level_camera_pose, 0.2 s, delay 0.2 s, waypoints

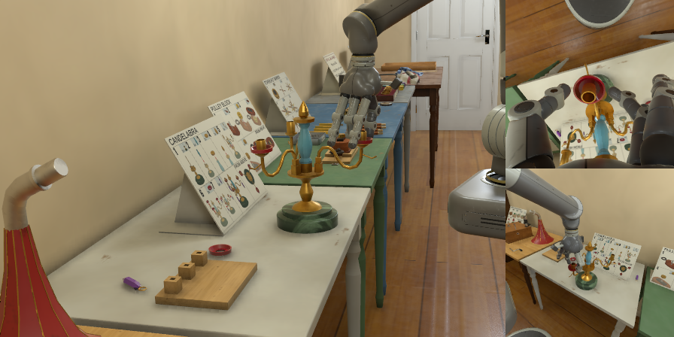R 266 319 1631, -3 100 3, -59 1 -81, 66, tips 0 -46 176, 30 109 169, 0 43 178, -30 106 171. Base. Camera 1374, -1 24 97, 100 5 0
R567580658497600503441501419066t500500500i500500500m500500500r500500500 B500500500

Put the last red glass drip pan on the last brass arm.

R567575658498600503442501418068i500511492m500502500r500516488
